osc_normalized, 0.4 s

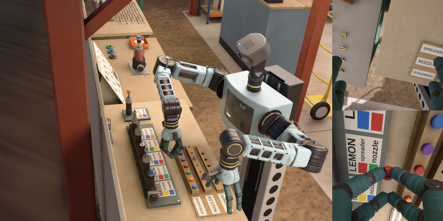R 431 -16 984, 1 17 -99, -100 8 0, 4, tips 19 -10 130, 19 10 130, -19 6 128, -19 -5 129. L 462 401 1126, 0 0 -100, 0 -100 0, 112, tips 19 66 131, 19 -66 131, -19 -66 131, -19 66 131. Base. Camera 1113 1166 2076, -40 -74 -54, -89 45 5

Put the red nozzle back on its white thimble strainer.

[0.077, -0.106, 0.083, -0.272, -0.019, 0.356, 1.00, 0.000, 0.003, -0.008, 0.000, -0.009, -0.006, 0.000, -0.003, -0.007, 0.000, 0.002, -0.007, 0.000, 0.000, 0.000, 0.000, 0.000, 0.000, -1.00, 0.000, 0.000, 0.000, 0.000, 0.000, 0.000, 0.000, 0.000, 0.000, 0.000, 0.000, 0.000, 0.000, 0.000, 0.000]
